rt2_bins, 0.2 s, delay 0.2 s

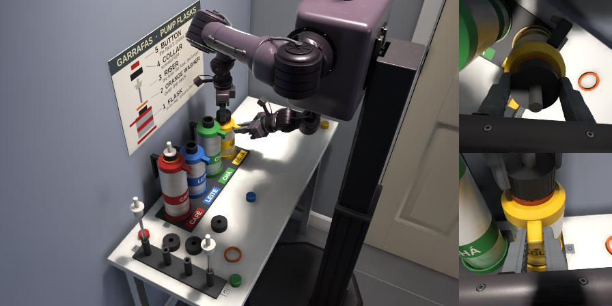R 375 -115 150, 88 2 -48, 2 -100 0, 17. L 439 -113 199, 0 0 -100, 47 -88 1, 53. Base. Camera -156 964 1111, 35 -66 -67, -88 -47 0

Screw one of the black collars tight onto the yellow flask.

0 128 128 128 128 128 128 254 128 128 128 128 128 123 104 128 128 128
